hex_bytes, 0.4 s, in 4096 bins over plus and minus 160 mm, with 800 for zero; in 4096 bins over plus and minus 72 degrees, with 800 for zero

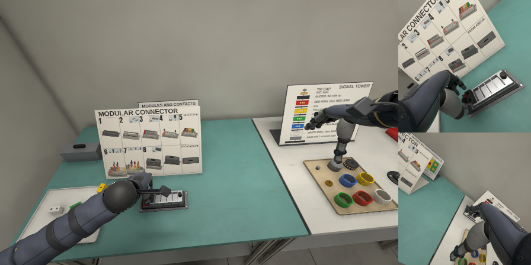R 326 318 310, 0 100 0, -10 0 99, 96, tips 15 -12 123, 21 106 124, 4 106 125, -13 107 122, -28 104 102. L -181 582 297, 0 100 0, 7 0 -100, 24, tips 15 -20 124, 15 -74 126, 6 -44 73, -10 -40 65, -22 -40 58. Base. Head -6 43. Camera 655, 0 68 73, 100 0 0

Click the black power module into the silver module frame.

8008008008008008000008008008008008008008008008008008008008008008008017FC828800800800E9A8017E47F1805834802800800800800800800800800800800800800800800
